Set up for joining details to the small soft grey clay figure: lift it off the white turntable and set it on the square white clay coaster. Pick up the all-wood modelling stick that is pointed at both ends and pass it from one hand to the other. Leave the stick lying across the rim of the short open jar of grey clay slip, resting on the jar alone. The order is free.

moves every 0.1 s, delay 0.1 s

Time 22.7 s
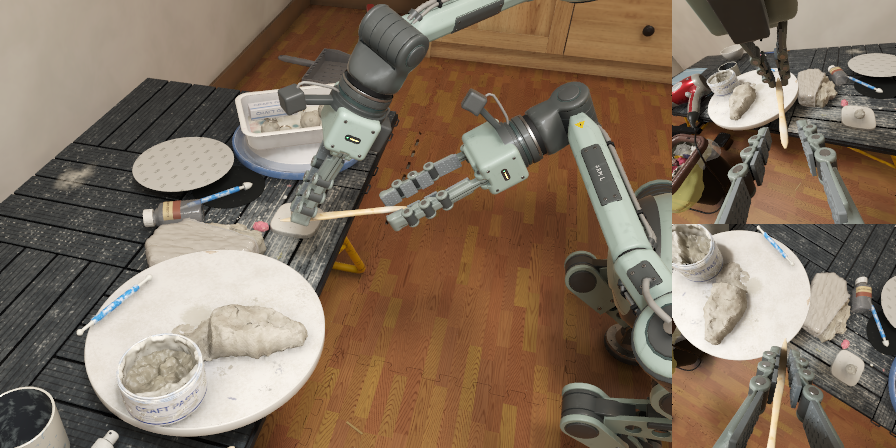C539 R492625414457590497494500600012e585567468 L524628418413548488486499599037e581609341

hold
hold
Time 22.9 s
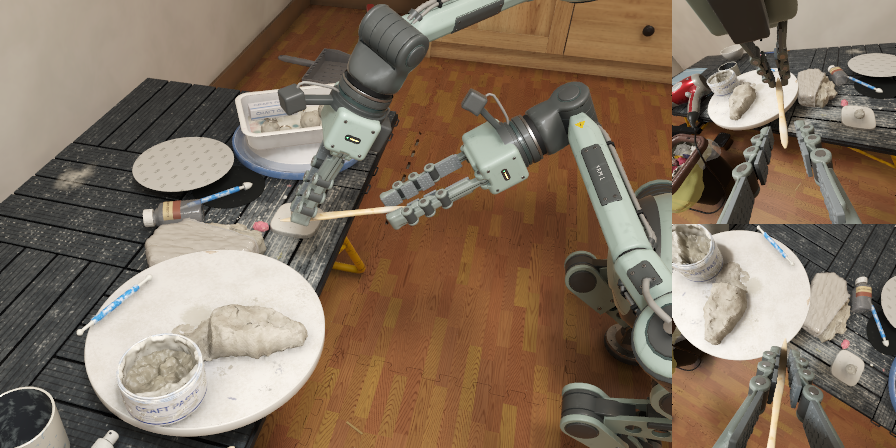C539 R492625414457590497494500600012e585567468 L524628418413548488486499599019e581609341

hold
hold
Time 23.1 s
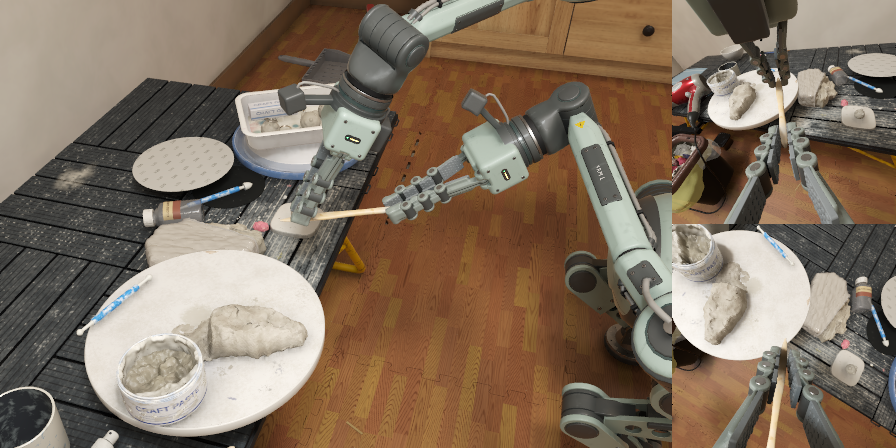C539 R492625414457590497494500600012e585567468 L524628418413548488486499599009e581609341

hold
hold
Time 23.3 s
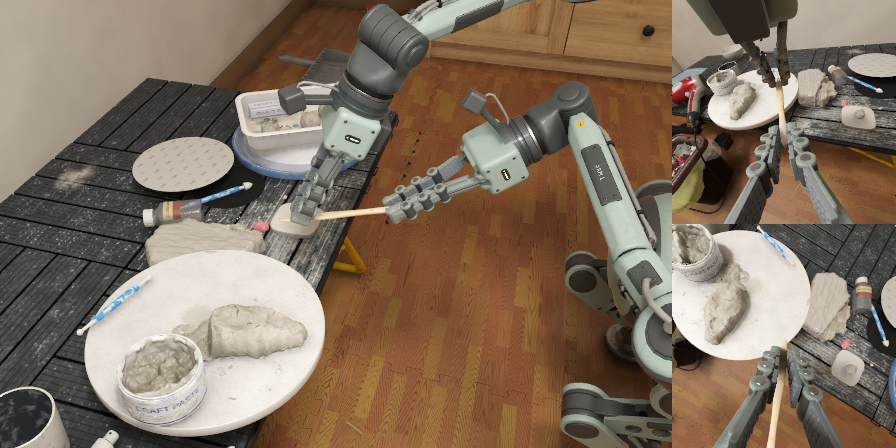C539 R492625414457590497494500600012e585567468 L524628418413548488486499599009e581609341

hold
hold
R500500500500500500529
